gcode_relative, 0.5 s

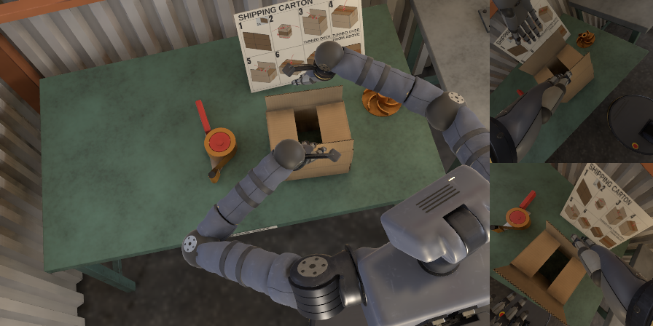R 596 60 331, -48 11 -87, 88 1 -48, 30, tips 56 104 74, 27 144 97, 5 154 102, -17 142 101, -40 123 85. L 395 144 319, -37 2 -93, -87 35 35, 30, tips 56 -104 75, 27 -144 97, 5 -154 102, -18 -145 97, -40 -123 85. Base. Camera -91 284 1674, 39 1 -92, -26 -96 -12

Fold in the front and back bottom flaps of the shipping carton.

T1 G91 G1 X-12.4 Y3.1 Z-37.0 A-5.2 B-1.3 C9.2 S29.6
T2 G91 G1 X-5.6 Y0.4 Z-39.4 A4.7 B-4.5 C-8.7 S30.2
